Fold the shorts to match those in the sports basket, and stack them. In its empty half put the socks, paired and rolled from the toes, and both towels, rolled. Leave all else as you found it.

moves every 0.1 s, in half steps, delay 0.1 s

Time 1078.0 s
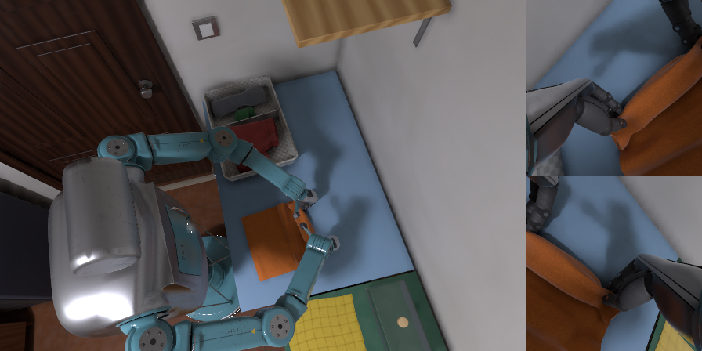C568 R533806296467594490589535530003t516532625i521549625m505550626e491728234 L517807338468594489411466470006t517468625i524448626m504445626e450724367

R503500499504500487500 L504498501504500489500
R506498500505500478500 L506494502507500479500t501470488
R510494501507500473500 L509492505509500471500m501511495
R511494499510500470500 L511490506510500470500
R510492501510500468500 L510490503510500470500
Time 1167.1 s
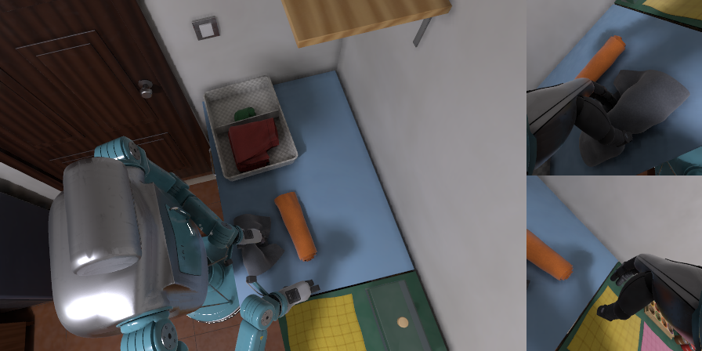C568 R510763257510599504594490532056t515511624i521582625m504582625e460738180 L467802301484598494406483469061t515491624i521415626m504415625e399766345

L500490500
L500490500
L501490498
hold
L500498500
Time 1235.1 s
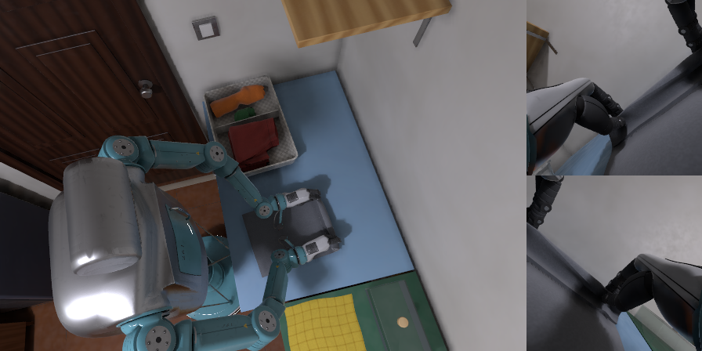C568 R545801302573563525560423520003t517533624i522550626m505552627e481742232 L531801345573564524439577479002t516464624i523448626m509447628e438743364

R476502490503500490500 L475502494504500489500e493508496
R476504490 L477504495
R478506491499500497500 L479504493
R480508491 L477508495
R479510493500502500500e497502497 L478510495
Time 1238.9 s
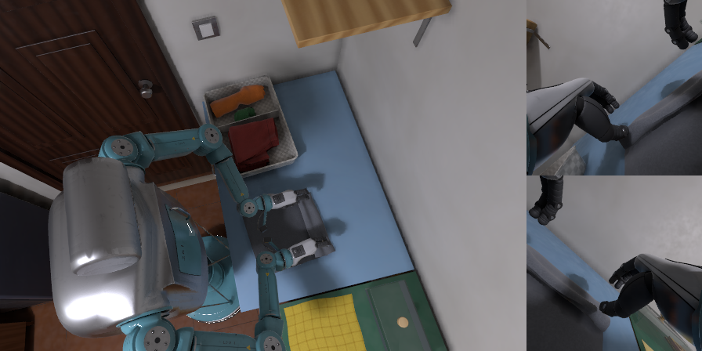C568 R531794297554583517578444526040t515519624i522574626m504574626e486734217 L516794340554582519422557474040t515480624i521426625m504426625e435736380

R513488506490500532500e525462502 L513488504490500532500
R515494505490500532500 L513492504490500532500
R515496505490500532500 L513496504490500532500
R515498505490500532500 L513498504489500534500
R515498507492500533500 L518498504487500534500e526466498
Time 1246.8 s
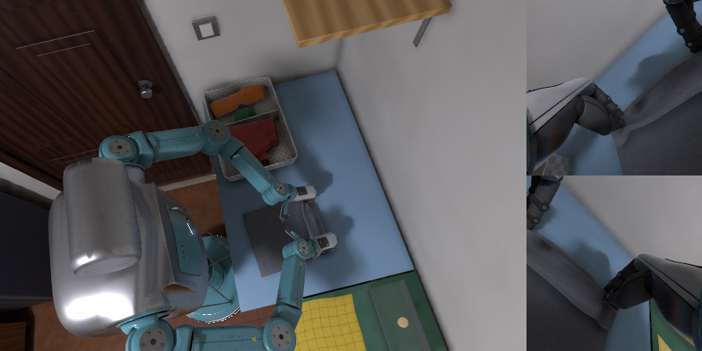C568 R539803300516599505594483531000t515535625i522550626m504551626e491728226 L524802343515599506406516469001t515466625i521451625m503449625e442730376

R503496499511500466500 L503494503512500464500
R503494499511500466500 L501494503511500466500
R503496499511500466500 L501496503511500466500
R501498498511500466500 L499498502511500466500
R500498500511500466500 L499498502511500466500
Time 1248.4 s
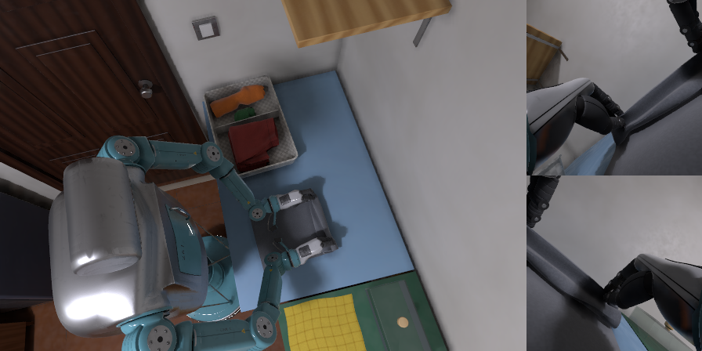C568 R541799301577559526556419518000t515536625i522550626m504551626e478745229 L526799344577559525444581481000t515464624i521449626m503449626e433746366

R486496491502500494500 L489504496504498495500
R482496490502500494500 L484504497504498495500e498502493
R478498491502500494500 L482502496502500494500
R476500490 L482502496501500496500
R476500490 L482504496
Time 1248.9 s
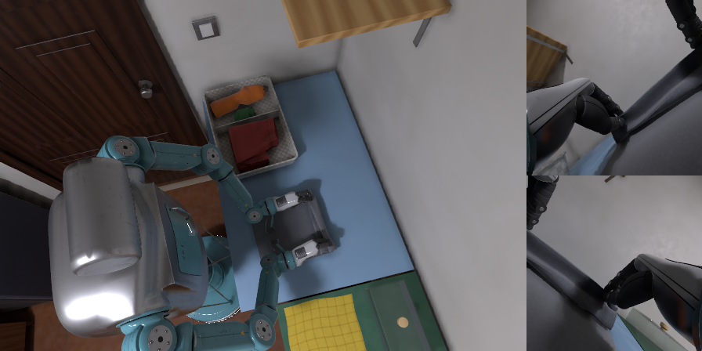C568 R537798299579555526552417518000t515536625i522550626m504551626e477746227 L524799343579555527448584483000t515464624i521449626m503449626e432747364

R478500491 L482504496
R478504491 L482506496
R478508491499500502500e498500493 L482508496499500502500
R480512491e500500494 L482508496
R482512492499500504500 L482508496499500504500
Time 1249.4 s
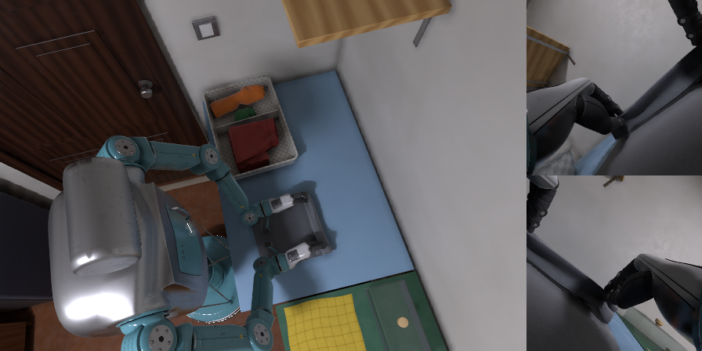C568 R530799297579555527553417518000t515536625i522550626m504551626e475747224 L518801341579555527448583483000t515464624i521449626m503449626e430749365

R482516492 L484510497499500504500
R483516493497500503500 L486510498499500504500
R487514494497500503500 L488510498499500504500
R493512496499500504500 L492508499499498504500
R497508497
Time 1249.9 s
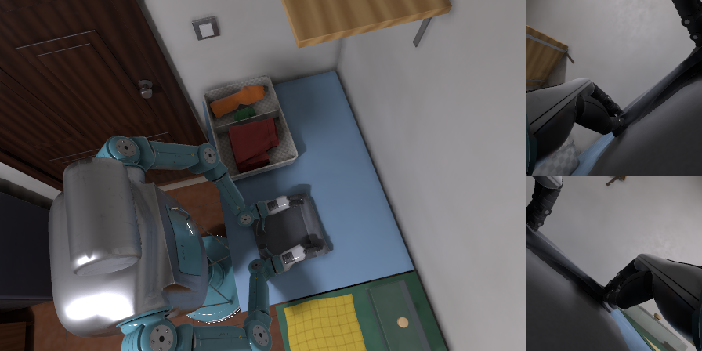C568 R526802295578558526554418519000t515536625i522550626m504551626e474748223 L515803340578557526445582482000t515464624i521449626m503449626e428750366

hold
hold
hold
R501500498t503526489i497483492m500492495 L499498502t503476491i498519492m501507496
R501498498t501513495i498495497m500501498 Lt501488496i499506497m501499498
Rt500498499i499511501m500511500 L501496503t500502499i500490500m501489499
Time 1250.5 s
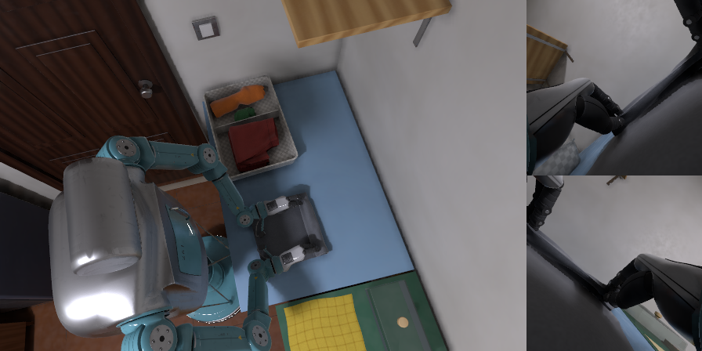C568 R526803295577558526555419519000t515537625i522551626m504551625e474749222 L514803340577558526445581481000t515464625i521449626m503449625e428750366

R501496498t500491500i499514500m501513500 L501496503t500507500i500486501m501487500
Rt500489501i500516500m500513500 L501496503t500509500i500483500m501487500
R499496502i500508499m500507500 L501496498i500491499m500493501
R496496501t500497500i500502499m500502500 L497496497t500503500i500498499m500498500
R492496498 L490496497
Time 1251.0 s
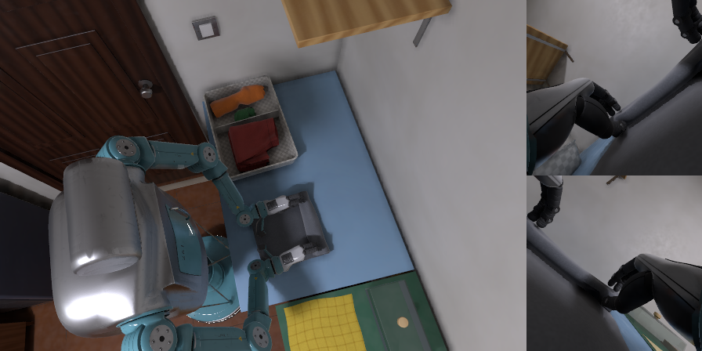C568 R526802295577558526555419519024t515528625i521567626m504566625e474748222 L514802340577558527445581481024t515472624i521433626m504433625e428749367

R489498496 L489498496i500502500
R489498496i500499500 L489498496m500501500
R489498496 L489498494
R489498496 L489498496
hold
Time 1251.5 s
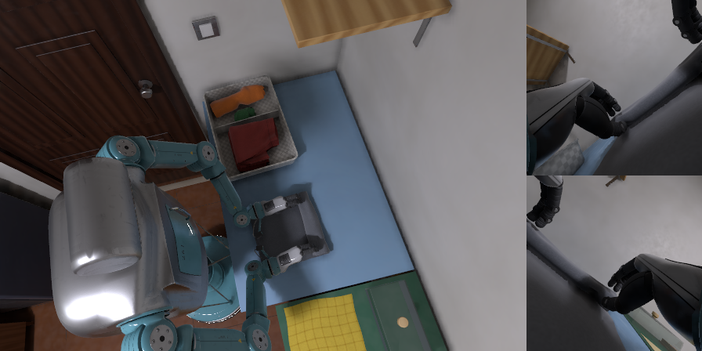C568 R523801294577559526555419519022t515528624i521565625m504565625e474748220 L511801339577558527445581481023t515472624i521435625m504435625e427750369

hold
hold
R498492499498500506500t500497500i500503500m500503500 L496492499498500506500t500503500i500496500m500497500
R494480498496500513500t500491500i500509500m500509500 L493482496496502513500t500508500i500491500m500491500e503482528
R494470500493500521500t500489500i500511500m500511500 L492470498493502523500t500511500i500489500m500488500e506472542
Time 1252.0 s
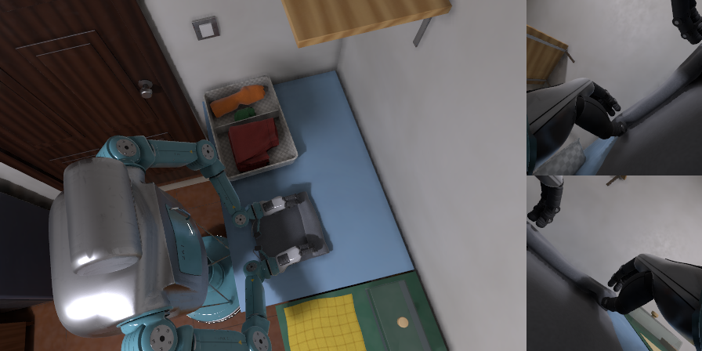C568 R522800294575561525558421520025t515527624i521567625m504567625e474748219 L510800339575561526442579481025t515474624i521433625m504433625e426749370

R496468501491500527500i500509500m500509500 L495466496491500529500m500491500e504470545
R501472503490500530500 L499470497490500530500e506472540
R505476504490500532500 L506476502490500530500i500498500e509472532
R511480506490500530500 L511480504490500530500e513470525
R515482507490500530500 L513484504490500530500e516470522
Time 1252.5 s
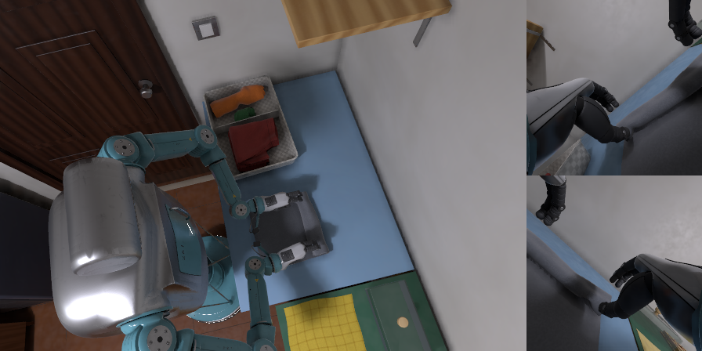C568 R522793294555581518577442526045t515517624i521577625m504577625e481739212 L510793339555582519423558474046t515483624i521423625m504423625e429741381

R519486506490500530500 L514486502488502530500e517470518
R519488506490500532500 L515488505490500532500
R518492508490500532500 L517492505490500532500
R518496508490500530500e525466512 L517494505490500530500
R520496509490500530500 L517496505490500530500
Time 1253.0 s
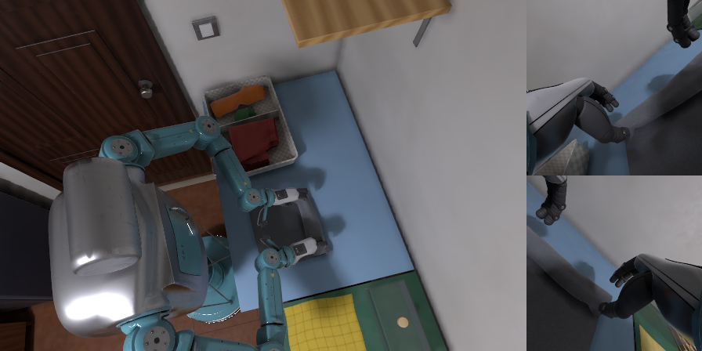C568 R525791296530595510590468530046t515517624i521577625m504578625e487731213 L513791340530595510410531470046t515484624i521423625m504423625e434733384

R520498509490500530500 L517498505490500532500
R520500509490500532500 L519500506490500532500
R521500507490500532500 L521500507490500530500
R522498509490500530500 L521500507490500530500e529472488
R524500510490500530500 L521500507488500530500e530472484
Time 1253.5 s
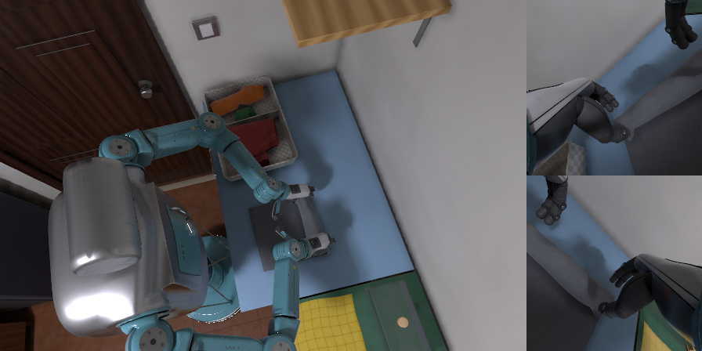C568 R529792297505600501595495532046t515517624i521577625m504578625e492725218 L516791341505600502405505468046t515484624i521423625m504423625e439728383

R524502510490500530500 L523502507488500532500
R523502507490500530500 L523502507490500530500
R519502506492500525500 L519502506492500525500
R515502507495500517500 L513500504495500517500
R507500504497500510500 L506502502497500510500
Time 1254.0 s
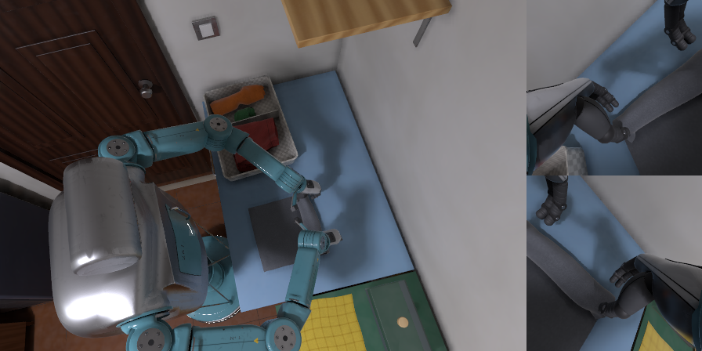C568 R534792299479597492592523531046t515517624i521577625m504578625e495721230 L521792342478597493408477469046t515484624i521423625m504423625e447722375

L502500501
hold
L500500500
hold
R503506499499502502500i500499500m500499500 L502506501499500502500i500501500m500501500
R504514499498502506500 L506512502498500506500
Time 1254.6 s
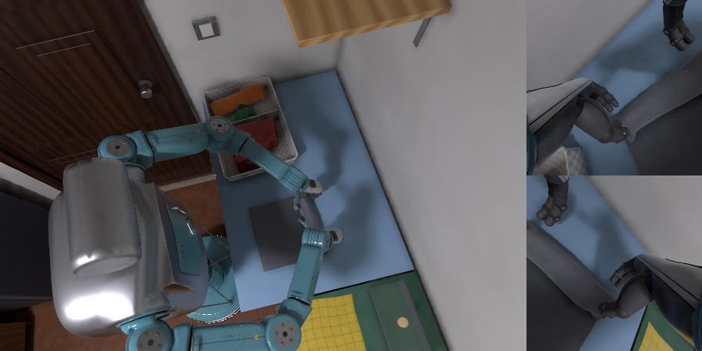C568 R535792300477597492592525531046t515517624i521577625m504577625e495721231 L521792343476597492408475469046t515484624i521423625m504423625e448722374

R506524502496500511500 L508522501497500510500
R508532502496500513500 L508532501496500513500
R506538502498500512500 L506540500496500511500
R502540501 L502540501
R500536500 L500534500
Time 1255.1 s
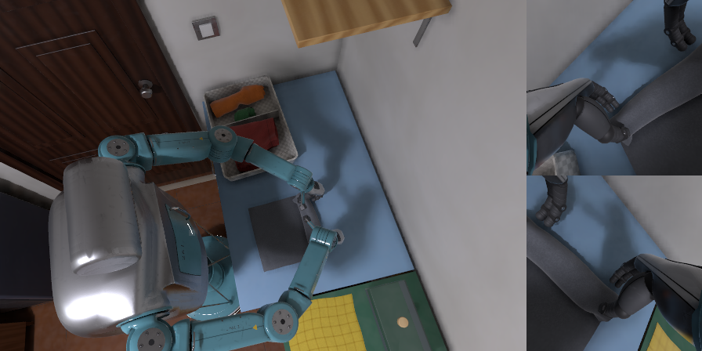C568 R536801300467594490589534530045t515516624i521577625m504577625e492724238 L523801343468594489411466470045t515484624i521423625m504423625e451725365

R500528500 L500528500
R500518500 L500518500
hold
L500502500
hold
hold
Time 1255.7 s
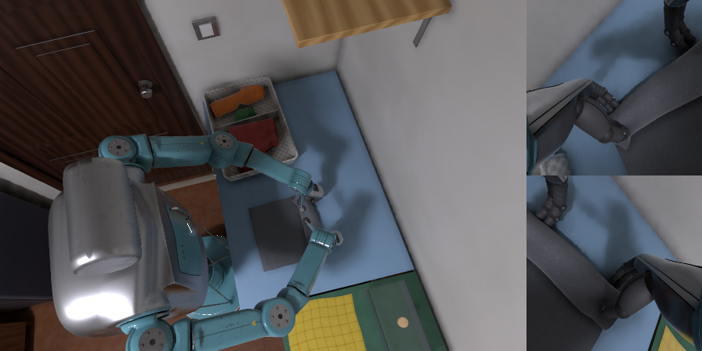C568 R536805300468594490589534530045t515516624i521577625m504577625e491726240 L523805343468594489411466470045t515484624i521423625m504423625e451726363

hold
R500502500
L500502500
R498504499 L500504500
L498504499
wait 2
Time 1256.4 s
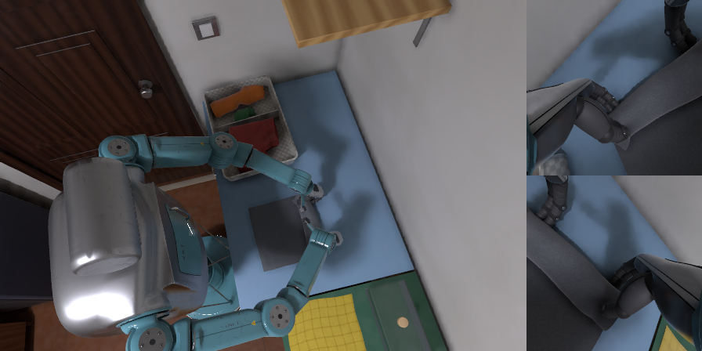C568 R535805300468594490589534530045t515516624i521577625m504577625e491726240 L522805342468594489411466470045t515484624i521423625m504423625e450727363

hold
Rt500505500i500495500m500495500 Lt500495500i500505500m500505500
R498500499 L498500499
Rt500505500m500495500 Li500505500m500505500
R496500499t500504500i500495500m500495500 L496502499t500496500i500505500m500505500
R496500499t500504500m500495500 L496502499t500496500i500505500m500505500
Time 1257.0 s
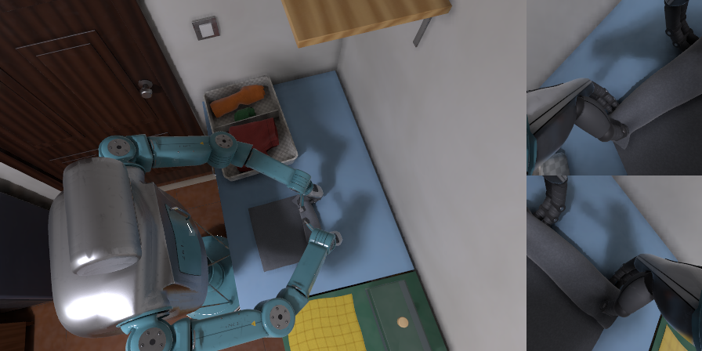C568 R535805300468594490589534530034t515522624i521571625m504571625e491726239 L522805342468594489411466470035t515479624i521429625m504429625e450727363

R497502497t500504500i500496500m500495500 L494504498i500505500m500505500
R497502497t500504500i500495500m500495500 L494504498t500496500i500505500m500505500
R496502499t500504500m500495500 L494504498t500496500i500505500m500505500
R496504499t500504500i500495500m500495500 L496504499t500496500i500506500m500505500
R496504499t500504500i500495500m500495500 L496504499t500496500i500506500m500505500
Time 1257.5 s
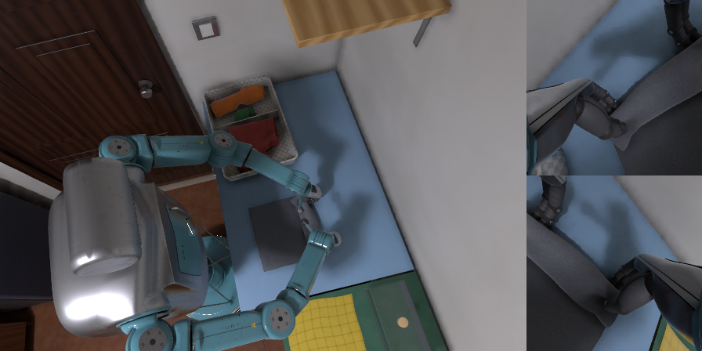C568 R534806299468594490589534530022t516527624i521565625m504563625e491726238 L521806342468594489411466470023t515474624i521437626m504437625e449728364

R496504499t500505500i500495500m500495500 L496504499t500495500i500506500m500505500
R494504498t500505500i500495500m500495500 L494504498t500495500i500507500m500506500
R494504498t500505500i500494500m500494500 L494504500t500494500i500507500m500506500
R494504498t500506500i500493500m500494500 Lt500498499i500508499m500506499
R496504499t500502499i500492499m500493499 L496504499i500509498m500507499
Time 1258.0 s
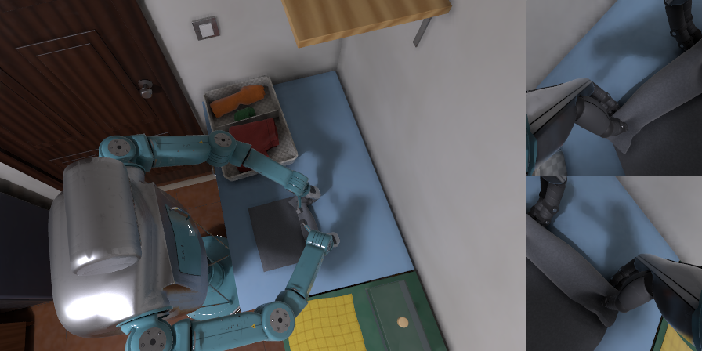C568 R533807299468594490589534530016t515528625i521560627m504558627e491727237 L520807342468594489411467470016t515474625i521443627m504442626e449728365

R496504499i500491499m500492499 L496504499t500497499i500509498m500507499
R496504499i500496499m500491498 L496502499i500508498m500507499
R494502498t500505499m500491498 L496500499m500507499
R496502499t500510498i499493497m500495497 L496502499i499502499m500507499
Rt501520495i499486495m501493496 Lt501484496i498508497m500504497
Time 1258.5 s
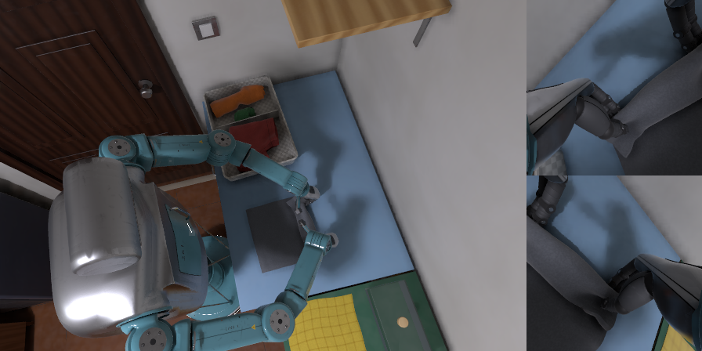C568 R532807298468594490589534530015t515525625i521556626m503553627e491727237 L519807341468594489411466470013t515477625i522449626m504449627e448728366

R500502500t502530490i498481492m501490494 Lt502473493i498514494m501507495
Rt503532489i498480492m501489494 Lt503466489i498520491m501509494
R500502500
R500502500 L498504499
R500504500t502527490i499483492m501491495 Lm501510495
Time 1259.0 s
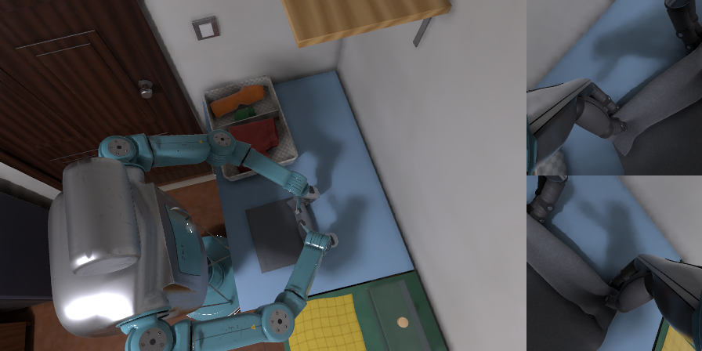C568 R532807298468594490589534530004t516531624i520550625m503550625e491727237 L519807341468594489411466470008t515472625i521450625m504449625e448728366

Ri499482492 Li498519491
Rt502528490i498482492m501490495 L500504500t503469489
hold
Rt502529489i498481491
Rm503490496 Lm499511495
R500500500499500496500 L500502500501500496500i496519491
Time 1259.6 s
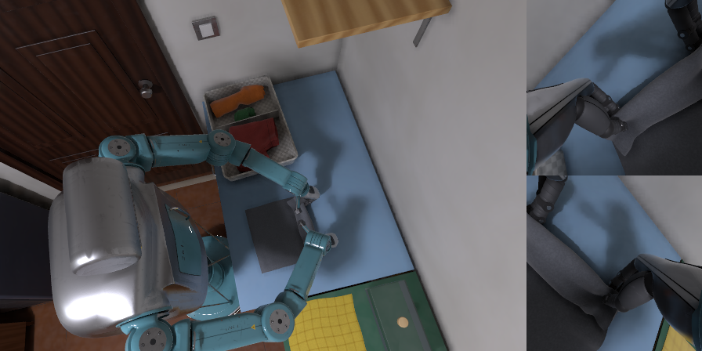C568 R532807298468594490589534530003t517531625i522550625m502548625e491728237 L519807341468594489411466470007t516472625i522451625m505449626e448728366

R502496501501500490500 L500500500503500490500t502468489
R504490501505500483500t501530489m502490495 L502496501505500483500m503511495
R506486500508500475500i496481491 L504492501508500475500t502467488
R508484501509500471500 L506490502510498470500
R508484502510500470500t501531488 L504490501510498470500i496519491
